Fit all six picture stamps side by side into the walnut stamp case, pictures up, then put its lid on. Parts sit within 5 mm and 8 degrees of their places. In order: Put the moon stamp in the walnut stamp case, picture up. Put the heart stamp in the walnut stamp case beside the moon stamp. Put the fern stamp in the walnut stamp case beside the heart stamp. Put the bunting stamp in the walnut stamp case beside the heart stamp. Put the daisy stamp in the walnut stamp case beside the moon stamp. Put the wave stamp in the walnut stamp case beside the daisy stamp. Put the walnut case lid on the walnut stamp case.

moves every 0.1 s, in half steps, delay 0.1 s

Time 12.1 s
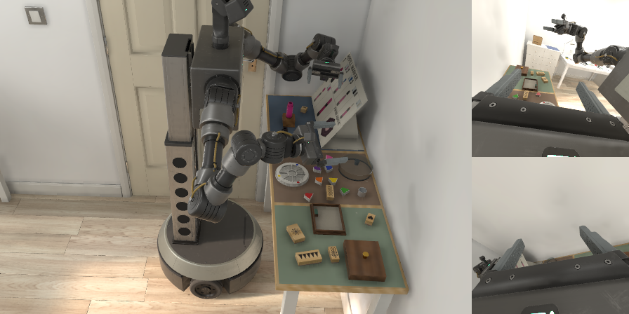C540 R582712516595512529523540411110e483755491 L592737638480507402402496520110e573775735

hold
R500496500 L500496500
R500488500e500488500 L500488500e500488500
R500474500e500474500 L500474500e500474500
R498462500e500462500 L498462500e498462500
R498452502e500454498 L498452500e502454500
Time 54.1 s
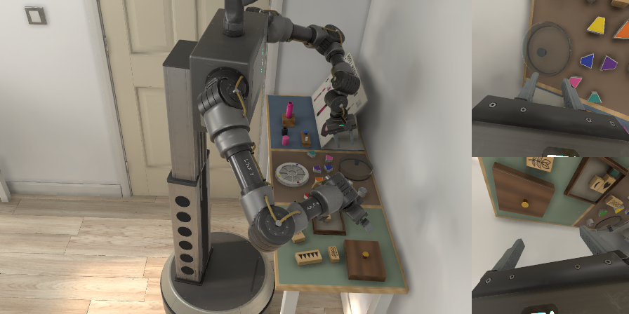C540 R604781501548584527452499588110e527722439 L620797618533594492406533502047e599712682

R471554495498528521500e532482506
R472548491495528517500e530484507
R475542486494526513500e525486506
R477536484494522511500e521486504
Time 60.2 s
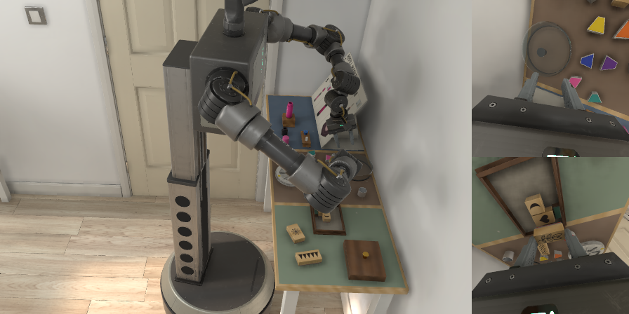C540 R588808549502594533400500506054e566720473 L620797618533594492406533502047e599712682

hold
R500500500
hold
hold
R498504502
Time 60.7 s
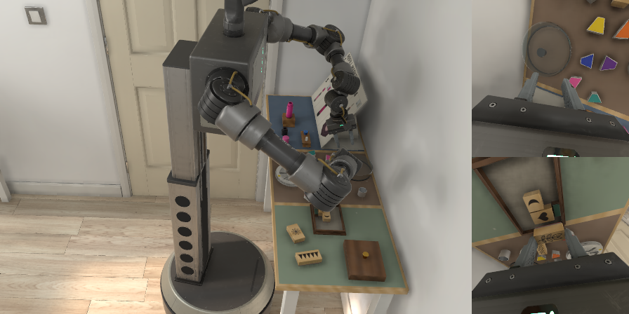C540 R588809550501594533400500503054e567720474 L620797618533594492406533502047e599712682

R498510502
R500512502
R500512502
R500512500
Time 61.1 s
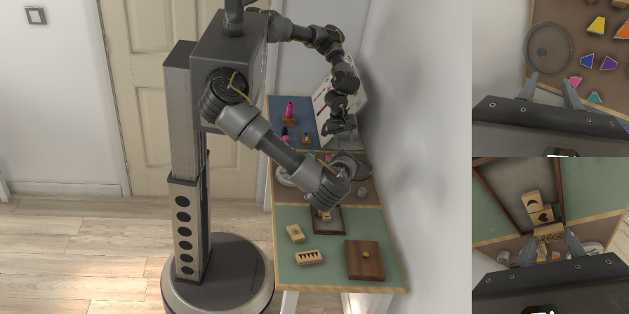C540 R588810551501594533400500503054e567721475 L620797618533594492406533502047e599712682

R498512500
R500512500
R500512500
R500512500
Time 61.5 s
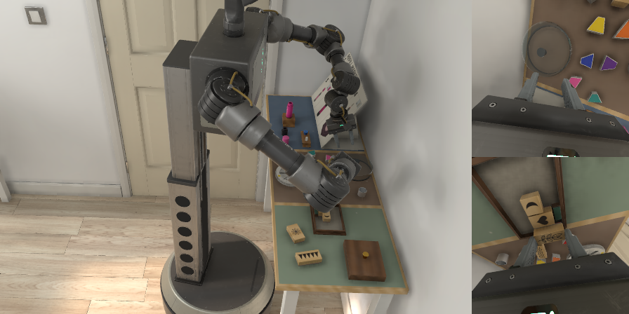C540 R588813551501594533400499503054e566723476 L620797618533594492406533502047e599712682

R500512500
R500512498
R500512498
R498510498
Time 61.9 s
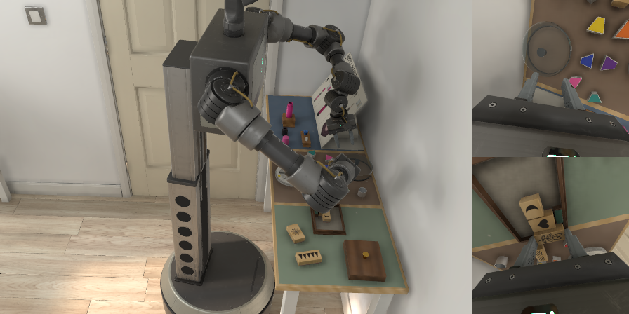C540 R588816551501594533400500503054e566725476 L620797618533594492406533502047e599712682

R498508500
hold
R500500500
hold
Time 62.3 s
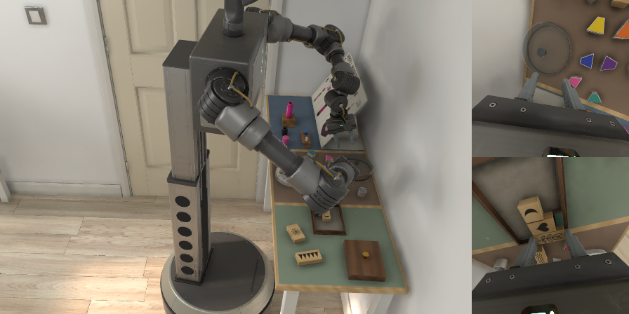C540 R588817550501594533400499503054e565725476 L620797618533594492406533502047e599712682

hold
hold
hold
hold
R500500500500500500510
R500500500500500500507
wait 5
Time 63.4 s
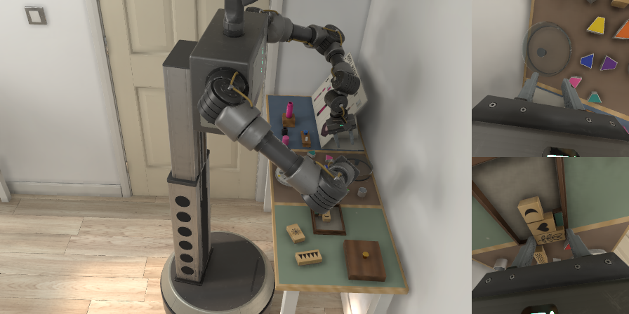C540 R588817550501594533400499503061e565725476 L620797618533594492406533502047e599712682

R500494500
R500486500
R500478500
R497470496498500500540
R495464485494498499540
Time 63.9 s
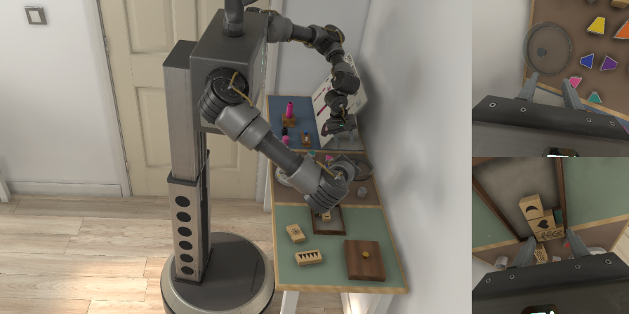C540 R588815551501594533400500503061e566724476 L620797618533594492406533502047e599712682

R490462469490496500540
R483466450484494501540
R477472431478492500500
R471480410469490499500
